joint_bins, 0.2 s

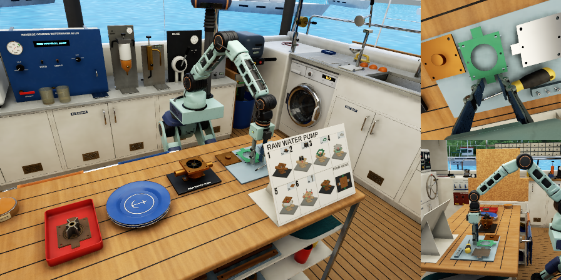R joints -8 38 1 92 -1 50 8, 564 77 36, 0 0 -100, 0 100 0, 40. Torso joints 237. Base. Camera 1389 -648 745, -75 43 -50, 47 88 5

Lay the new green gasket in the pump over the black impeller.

128 128 128 128 128 128 128 0 128 128 128 128
